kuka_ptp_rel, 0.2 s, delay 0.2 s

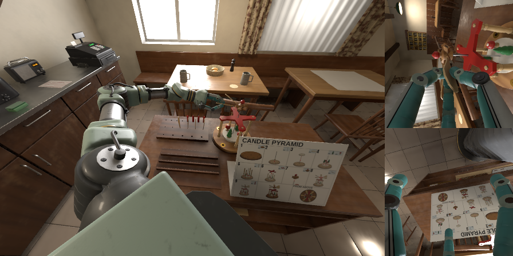R joints 105 45 -75 116 -121 138 114, 402 -204 391, 0 0 -100, 0 100 0, 142, tips 0 -82 147, 71 41 147, -71 41 147. L joints 61 77 -73 89 -26 38 119, 578 383 285, 69 -68 -26, -57 -28 -77, 0, tips 0 10 147, 5 -5 146, -6 -4 146. Torso joints 449. Base. Head 48 44. Camera 80 62 668, 48 53 -70, 74 -67 0

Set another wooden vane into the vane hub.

L: PTP_REL {A1 0.09, A2 -0.13, A3 -0.04, A4 0.01, A5 -0.11, A6 -0.14, A7 0.19}
L: GRIP(0.0)
